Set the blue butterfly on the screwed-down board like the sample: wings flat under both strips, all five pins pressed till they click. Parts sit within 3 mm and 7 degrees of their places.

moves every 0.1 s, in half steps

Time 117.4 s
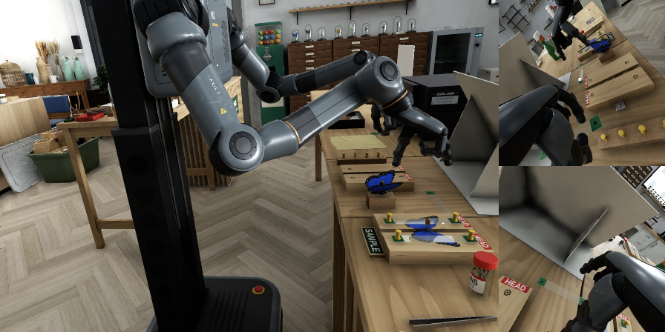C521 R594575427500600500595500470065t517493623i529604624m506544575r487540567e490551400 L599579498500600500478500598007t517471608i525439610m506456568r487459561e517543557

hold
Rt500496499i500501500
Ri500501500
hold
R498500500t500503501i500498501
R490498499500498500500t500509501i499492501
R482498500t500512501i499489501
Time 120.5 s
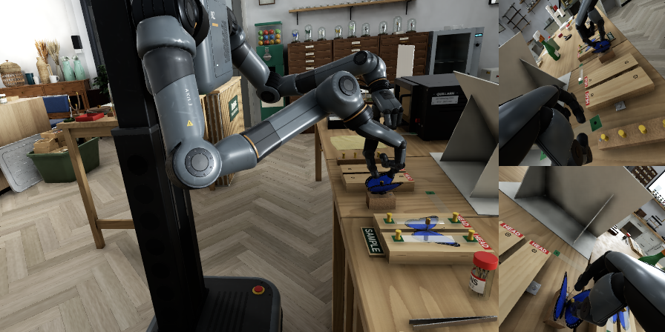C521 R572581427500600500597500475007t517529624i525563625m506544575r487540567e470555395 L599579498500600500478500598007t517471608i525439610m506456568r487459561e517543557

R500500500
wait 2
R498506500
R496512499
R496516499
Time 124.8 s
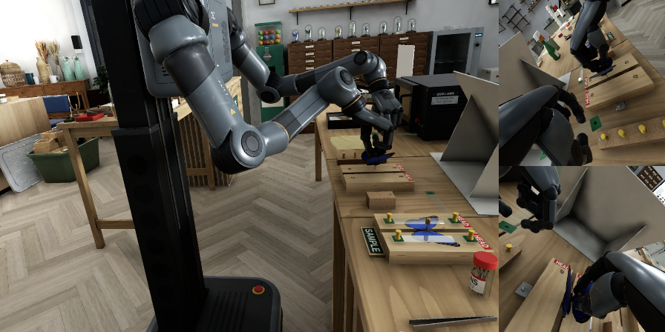C521 R580582463500600500597500475000t516538624i524557625m506544569r487541562e491554409 L599579498500600500478500598007t517471608i525439610m506456568r487459561e517543557

hold
hold
hold
R498504500
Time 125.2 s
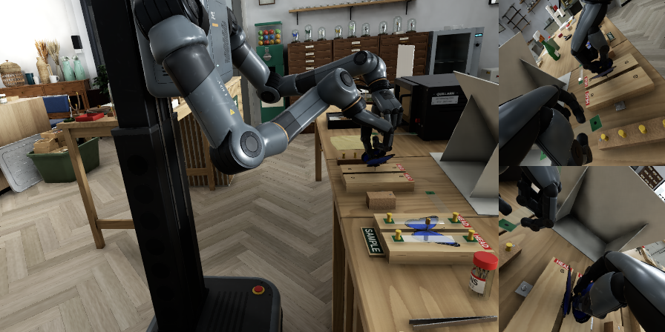C521 R580582462500600500597500475000t516538624i524557625m506544569r487541562e490554409 L599579498500600500478500598007t517471608i525439610m506456568r487459561e517543557

R498510500498500500500
R498514500
R498514502
R498514500
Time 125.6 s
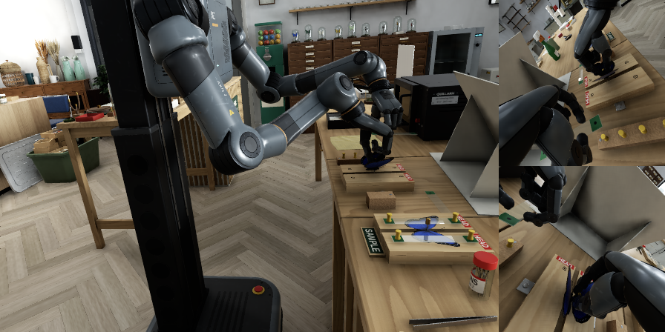C521 R580585463500600499597500476000t516538624i524557625m506544570r487541562e490554409 L599579498500600500478500598007t517471608i525439610m506456568r487459561e517543557

R500512500
R500510500
R500506500
hold
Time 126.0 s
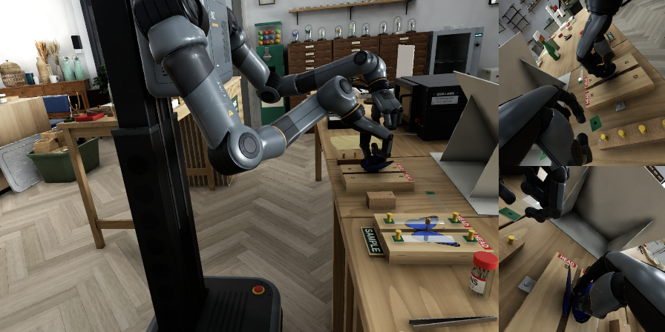C521 R580587463500600499597500476000t516538624i524557625m506544569r487541562e489554409 L599579498500600500478500598007t517471608i525439610m506456568r487459561e517543557

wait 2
R500502500498500500500
R500504500
R500504500498502498500
R500504500
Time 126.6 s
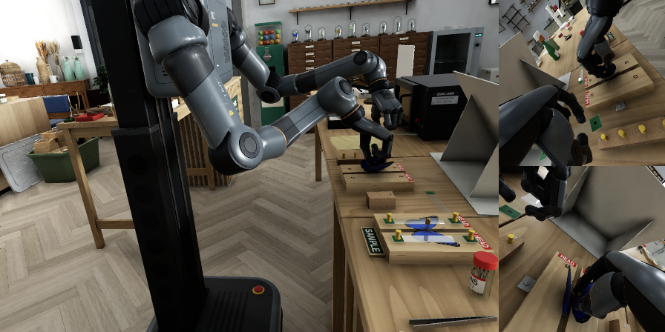C521 R580588462500600498597499475000t516538624i524557625m506544569r487541562e490554409 L599579498500600500478500598007t517471608i525439610m506456568r487459561e517543557

hold
hold
hold
Rt501503499i500498499
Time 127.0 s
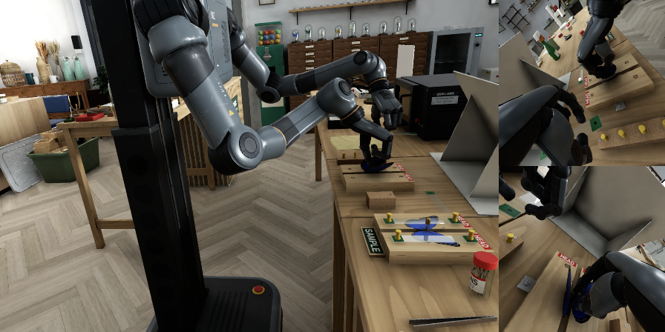C521 R580588463500600497597499475000t517538624i524557625m506544569r487541562e489554409 L599579498500600500478500598007t517471608i525439610m506456568r487459561e517543557

Rt501500500i500499500
Rt500499500i500501500
Rt500498500i500501500
Rt500498500i500502500
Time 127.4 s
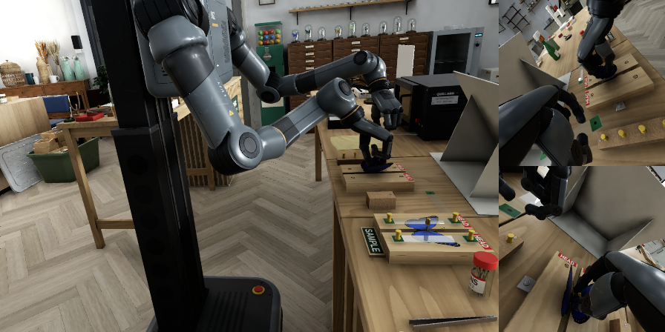C521 R580588463500600497597499475000t517536624i525558625m506544569r487541562e489554409 L599579498500600500478500598007t517471608i525439610m506456568r487459561e517543557

Rt500497500i500503500
Rt500493500i500506500m500500502r500499502
Ri500503500m500500504r500499503
Ri500502500m500500504r500499504
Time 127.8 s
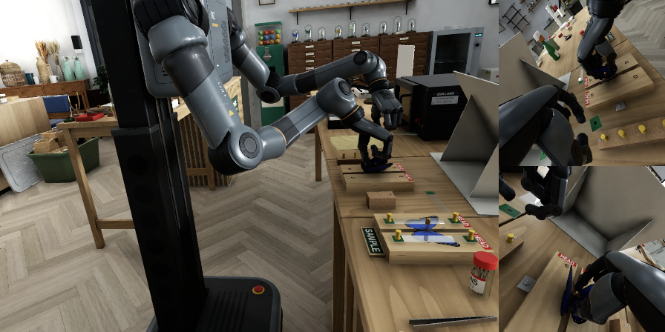C521 R580588463500600497597499475007t516530624i525563625m506544572r487540564e489554409 L599579498500600500478500598007t517471608i525439610m506456568r487459561e517543557

Rt500499499m500500503
Rr500500502
hold
R500492500
R500480500
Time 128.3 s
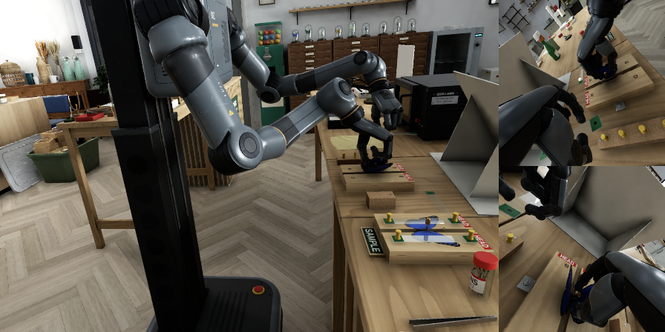C521 R580588462500600497597499475008t517529623i525563625m506544574r487540567e490554410 L599579498500600500478500598007t517471608i525439610m506456568r487459561e517543557

R494472501
R484476500
R480486501
R480498501
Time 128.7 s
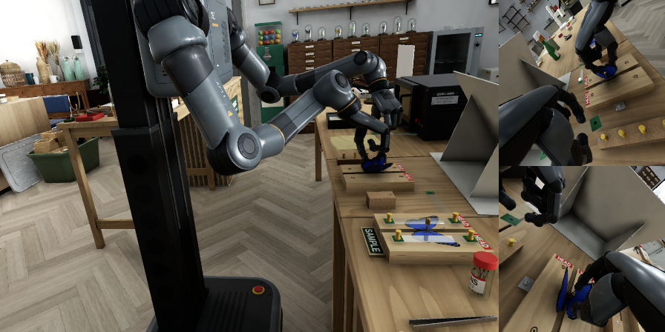C521 R577583463501600498597499475008t517529623i525563625m506544574r487540567e489555409 L599579498500600500478500598007t517471608i525439610m506456568r487459561e517543557

R484504500
hold
hold
hold
R500502500
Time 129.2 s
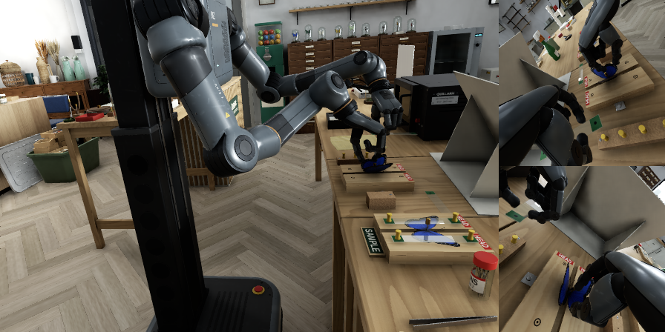C521 R575583463500600497597499475008t517529623i525563625m506544574r487540567e487555409 L599579498500600500478500598007t517471608i525439610m506456568r487459561e517543557

R498506500
R498508500
R498508500
R498508500
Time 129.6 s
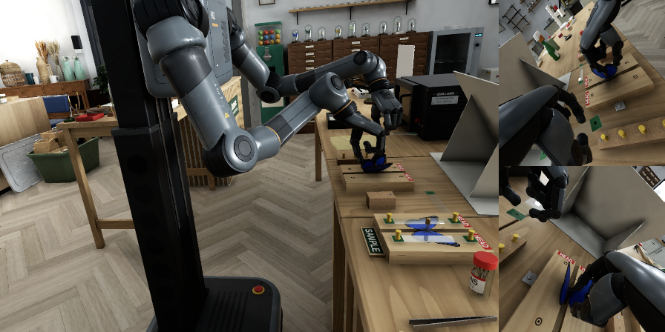C521 R575584463501600498597499475007t517529623i525563625m506544574r487540567e487555409 L599579498500600500478500598007t517471608i525439610m506456568r487459561e517543557

R498512500
R498516498
R496518499
R496518499i500503501
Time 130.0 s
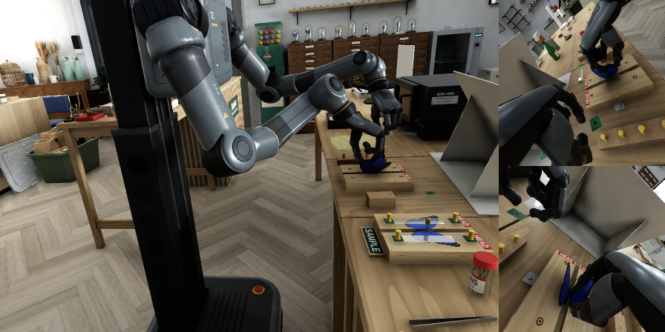C521 R575585463502600498597498475007t517529623i525562624m506544574r487540567e486555409 L599579498500600500478500598007t517471608i525439610m506456568r487459561e517543557

R496520499i500503501
hold
hold
hold
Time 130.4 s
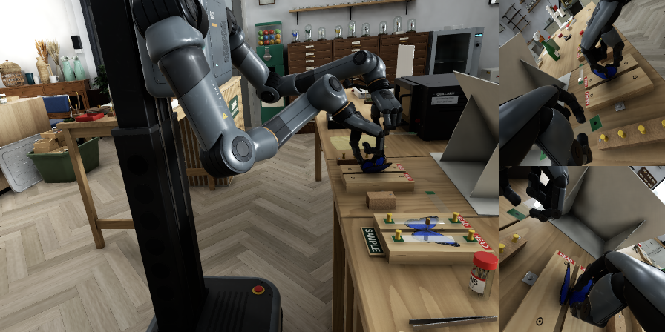C521 R575585463503600498597497474007t517529623i525563624m506544574r487540567e486555409 L599579498500600500478500598007t517471608i525439610m506456568r487459561e517543557

R496508501i500503501 Li500505497m500500499r500500499
R496496501i500503502 Lm500500498
R500476498499496504500e511494494 Lt500497499r500499498
R503460494500492502500e515492488 Lm500500498
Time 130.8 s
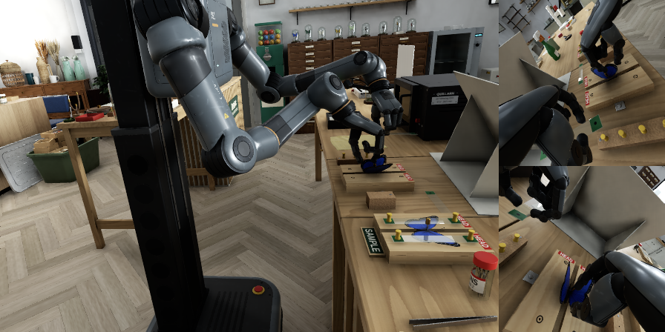C521 R574583463501600497597499476009t517529623i525566626m506544574r487540567e487555408 L599580498500600500478500598007t517472608i525440609m506456567r487459560e517543557

R508464481500482502500i500498499e508490473
R510480468500470502500
R515490462500464502500i500498499
R515498462502464502500
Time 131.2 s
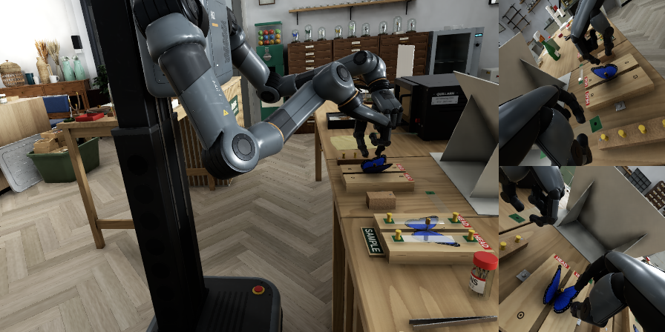C521 R577578457500600497600500494008t517529623i525564625m506544574r487540567e487553401 L599579498500600500478500598007t516472608i525440609m506456566r487458559e517543557

R515500464502464500500
R515500462500462500500
R515500462500462500500
R513500464502464500500 L498500498
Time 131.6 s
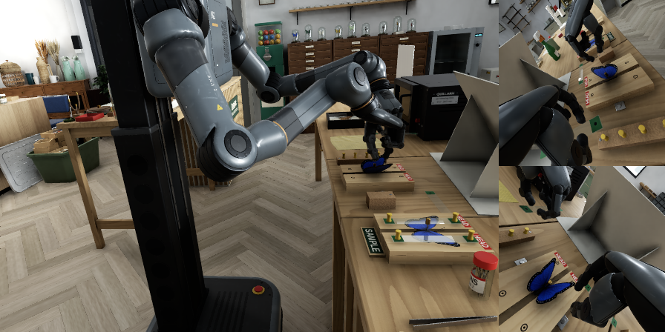C521 R580578449500600498598500522007t517529623i525563625m506544574r487540567e487549390 L599579498500600500478500598007t516472608i525440609m506456566r487458559e517543557

R513500464502464500500 L490500489500502500500
R515500464500464500500 L479502477500504500500
R515500462500464502500 L460502459500508500500
R515500462500464502500 L442502441500512500500
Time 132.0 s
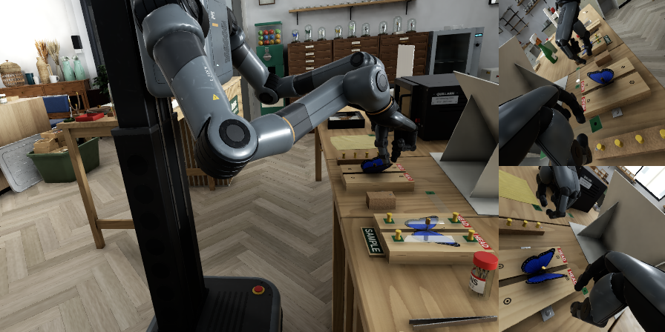C521 R583578441500600499588500547007t517529623i525563625m506544574r487540567e488543381 L594580494500600500481500598007t516472608i525440609m506456566r487458559e515545556

R513500464502462502500 L432502430500514500500
R513500462502462500500 L430504429500512500500
R515500462500464500500 L430504429500512500500
R515502464500464502500 L435508434500512502500
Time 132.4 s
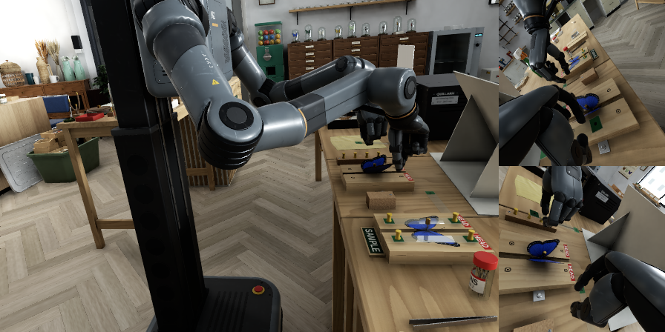C521 R586579433500600499572500569007t517529623i525563625m506544574r487540567e491535374 L580580478501600500491500600007t516472608i525440609m506456566r487458559e510549554

R515500464500462502500 L453522452500510502500
R514500466502464500500 L472538471500506500500
R512500470502468500500 L488546487e483512490
R509500477500474500500 L496542497e487510492
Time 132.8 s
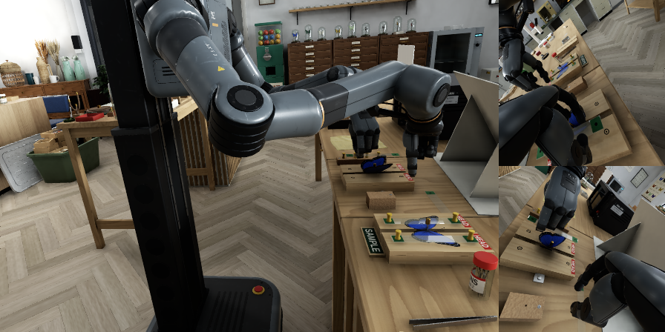C521 R589579426500600500552500586007t517529623i525563625m506544574r487540567e496530372 L572587471500600501495500600007t516472608i525440609m506456566r487458559e507551551

R506498485500484500500 L500528502e493504495
L500516502
hold
L500502500
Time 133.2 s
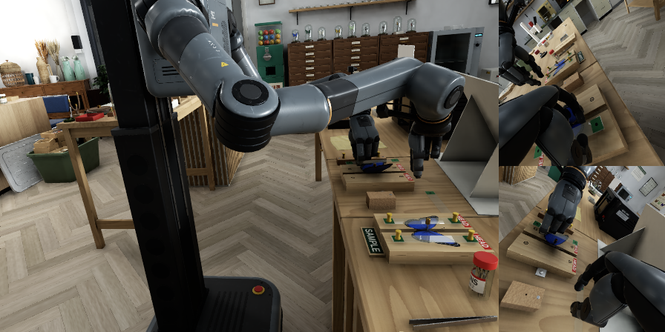C521 R590579424500600500545500589007t517529623i525563625m506544574r487540567e498529372 L572592471500600500495500600007t516472608i525440609m506456566r487458559e506552550

L500500500
hold
hold
L500508500501500504500
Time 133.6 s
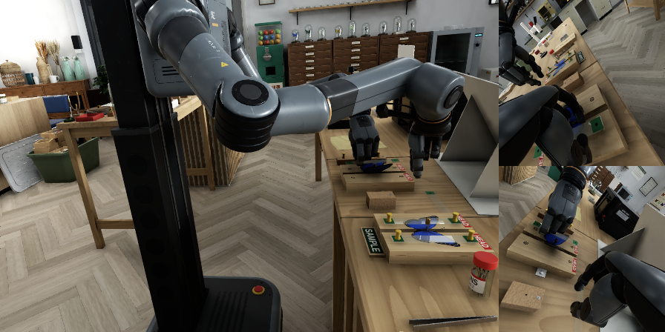C521 R590579424500600500546500589007t517529623i525563625m506544574r487540567e498529372 L573592471500600500495500600007t516472608i525440609m506456566r487458559e506552550

L502516498501498508500
L502518498501496508500
L502514500
L502510500500500502500t502496498i500504499r500500499
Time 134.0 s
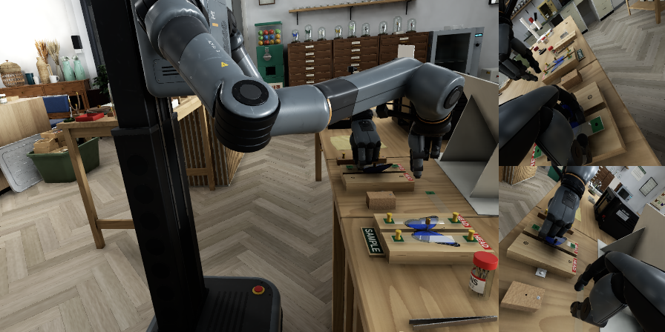C521 R590579424500600500546500589007t517529623i525563625m506544574r487540567e498529372 L573595471495600501494499600007t516472608i525440609m506456566r487458559e507552549

L500506500
hold
hold
hold
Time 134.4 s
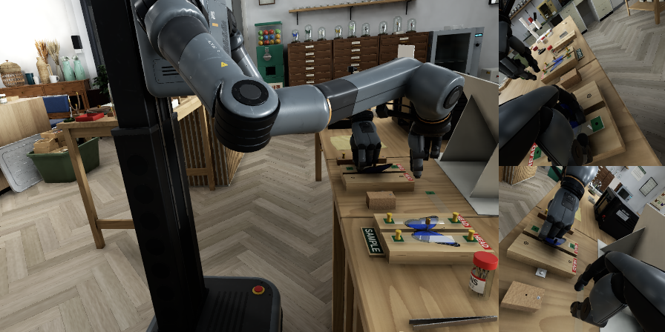C521 R590579424500600500546500589007t517529623i525563625m506544574r487540567e498529372 L573596471495600501494499600007t517471608i525440610m506456566r487458558e507552549

L500500502500502500500
L500498502500506498500
L500500502
L500504500
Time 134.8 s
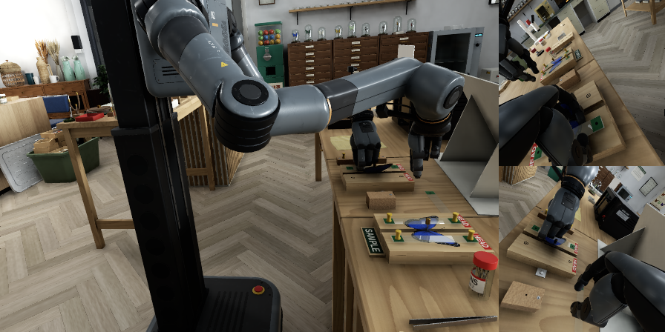C521 R590579424500600500546500589007t517529623i525563625m506544574r487540567e498529372 L573596471496600501497499600007t517471608i525439610m506456566r487458558e508551549

hold
Lt500496498i499505498
hold
hold
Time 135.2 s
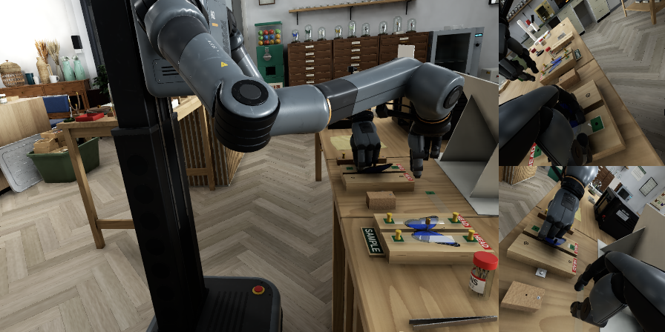C521 R590579424500600500546500589007t517529623i525563625m506544574r487540567e498529372 L573596471496600501497499600007t517471608i525440609m506456566r487458558e508551549

L500498502500498502500
L500496502501496504500
L500500500
hold
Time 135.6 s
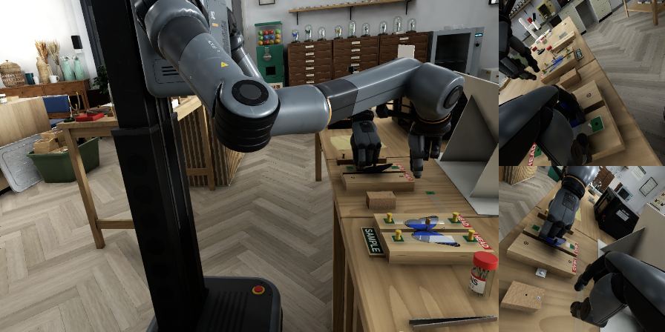C521 R590579424500600500546500589007t517529623i525563625m506544574r487540567e498529372 L573596471494600501495499600007t516471608i525440610m506456566r487458558e508551549

L500504500
L500502500
hold
hold
L500498500500498502500
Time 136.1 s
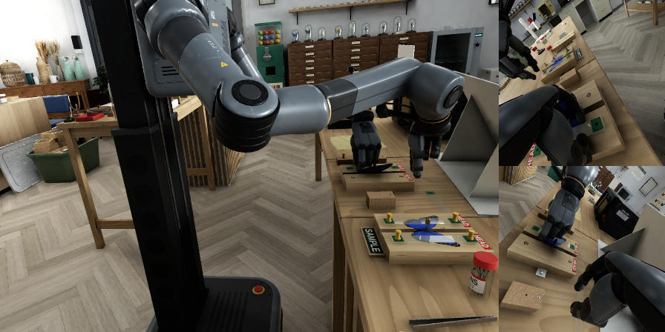C521 R590579424500600500546500589007t517529623i525563625m506544574r487540567e498529372 L573596471494600501495499600007t516471608i525440609m506456566r487458558e508551549

L500498500501496504500
hold
L500502500
hold
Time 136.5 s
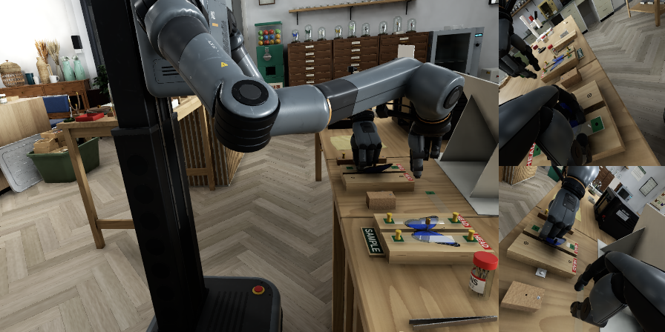C521 R590579424500600500546500589007t517529623i525563625m506544574r487540567e498529372 L573596471492600501493498600007t516471608i525440610m506456566r487458558e508551548

L500502500
hold
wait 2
Rt500496501i501506501
Rt500483503i502520503
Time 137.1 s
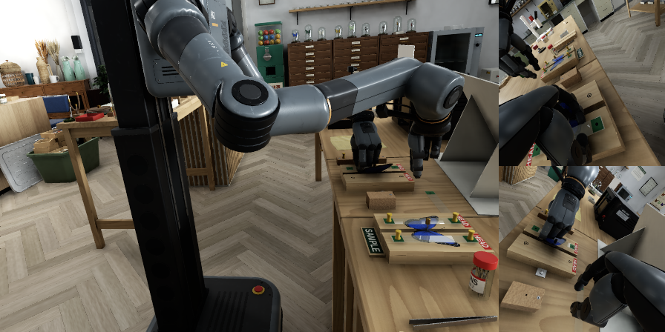C521 R590579424500600500546500589009t517529623i525565625m506544574r487540567e498529372 L573596471493600501493499600007t516471608i525440610m506456566r487458558e508551548

Rt500469501i503533501
Rt500465498i503533497
Rt500474496i502521496
hold
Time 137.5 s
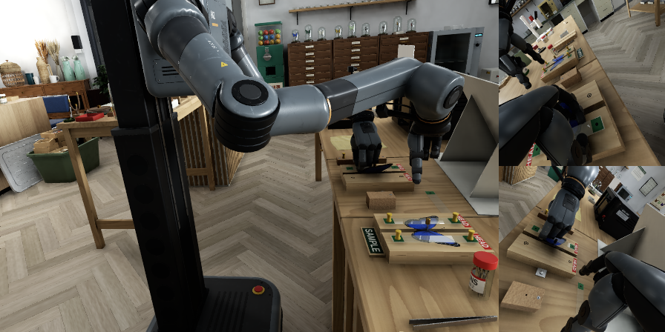C521 R590579424500600500546500589064t516492623i529601625m506544574r487540567e498529372 L573596471493600501493499600007t516471608i525440610m506456566r487458558e508551548

hold
hold
R504502501500510500500t501502501i500498501 Lt501497499i500504498
R509504505500522500500t500507502i499492501 Lt500499500i500501500
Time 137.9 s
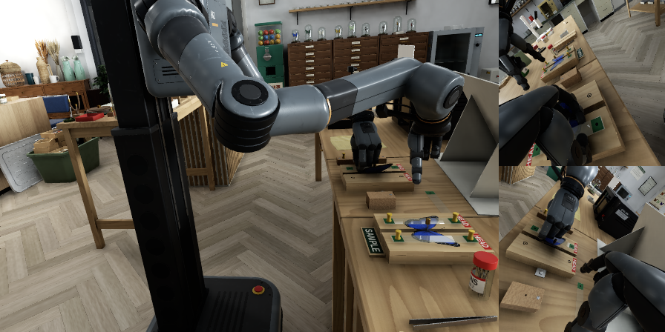C521 R590579424500600500548500588070t517488622i529605624m506544574r487540567e497529373 L573596471493600501493499600007t516471608i525440609m506456566r487458558e508551548

R513506506500530500500t500511502i499489501 Lt500501500i500499500
R515506506500534500500t500513501i499490500 Lt500502500i500498500
R515508506500536500500i499494498e495510505 Lt500503500i500497500
R517508508500538500500i499493493 Lt500503500i500497500
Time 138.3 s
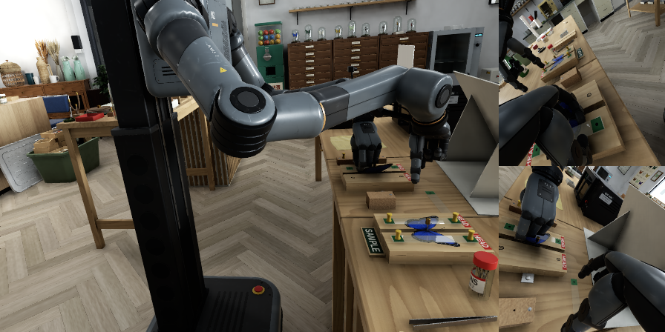C521 R593580425500600500568500574048t517502625i528591625m506544574r487540567e496531374 L573596471492600501493498600009t516473608i525439609m506456566r487458558e508551548

R517508508500538500500t500503495i499489486 Lt500505500i501492500m500500501r500500501
R515506508500536498500t500507489i499489485 Li501490500m500500505r500501505
R515506506500536498500t500511485i499490491 Lt501501500i501494500m500500506r500502506
R515508508500538500500t500510488i499491497 Li500497500m500500506r500501506
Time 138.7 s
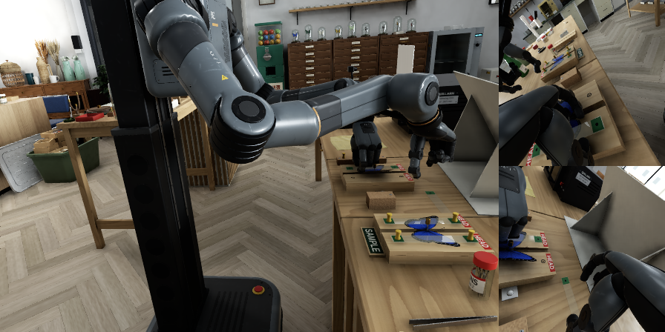C521 R597582427500600500585500553032t517511614i527576610m506544574r487540567e495535377 L573596471492600501493498600018t516478608i526430609m506456570r487459562e508551548

R515508506500538500500t500510493i500496499 L500490500m500500504
R515508508498536500500t500502499 L500478500i500501500m500500503r500500502
R515506508498536500500t500502499i499495499m500500499r500500499 L500462500r500500502
R515506508500536498500t500503499i500498500m500500501r500500501 L500450502
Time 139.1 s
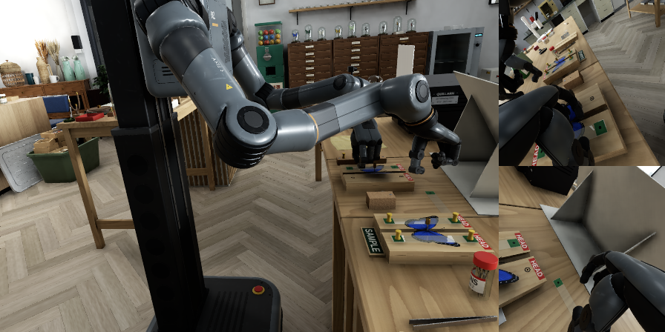C521 R600583429499600500596501527022t517518608i526571609m506544574r487540566e496540383 L573592471492600501493498600017t517477608i526430609m506456574r487460566e509551549

R515508506500536498500t500502499m500500501r500501500 L507438509500498500500
R515508506500538500500t500504499i500498499m500500498r500500498 L519438520500496498500
R517508508500538500500t500499500i500501500m500501500r500499500 L538458541500494498500
R517508508500536500500t500501501m500500501r500500501 L556480561499490496500
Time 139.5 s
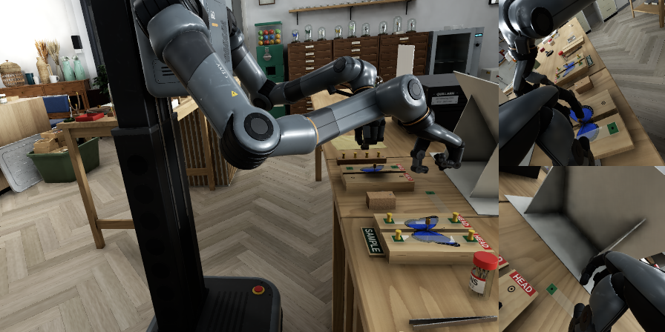C521 R604585430500600501600500500018t517522607i526568608m506544574r487540566e498543391 L577580476494600501490499600017t517477608i526431609m506456575r487459567e512549551

R515512508498536500500i500502501r500500501 L566494570499488496500
R515518508498536500500t500501500 L570498573499488494500
R513538506500530500500 L568500570499490494500
R508554503500522498500 L563500564501490494500
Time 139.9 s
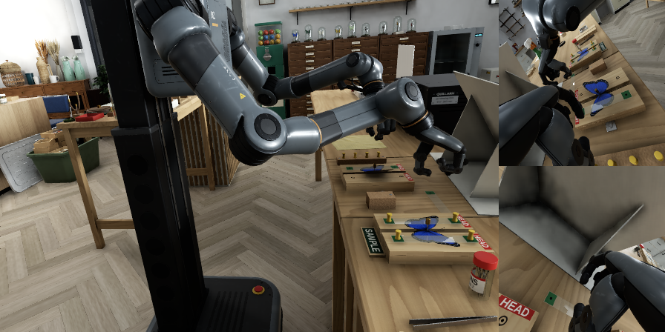C521 R607589432499600500597501475018t517522608i526570609m506544575r487540567e501545399 L592579491498600500482500598017t517477608i526431609m506456575r487459567e515545556

R504554501 L547500548501492496500
R502540502 L530500532500494498500
R500522500500500500500 L512500515
hold
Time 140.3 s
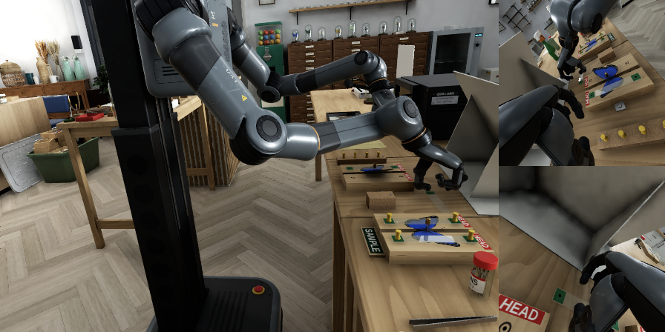C521 R608598432500600500595500470018t517522607i526570609m506544575r487540567e501546403 L599579498499600500478500597017t517477608i526431609m506456575r487459567e517543557

hold
L500500500
R498502500
R494508503500502500500
R491516505500504500500
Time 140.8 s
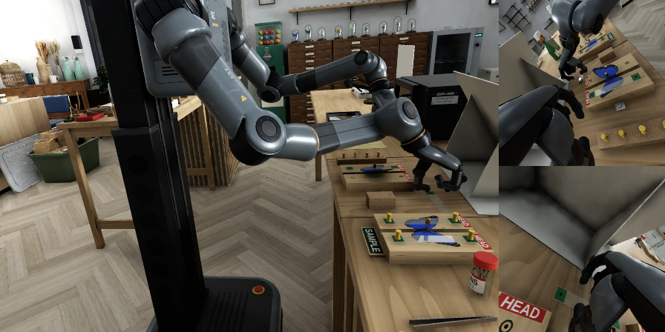C521 R607599432500600500595500470018t517522607i526570609m506544575r487540567e501547403 L599579498499600500478500597017t517477608i526431609m506456575r487459567e517543557

R493520505
R496522503
R500520500
R500514500
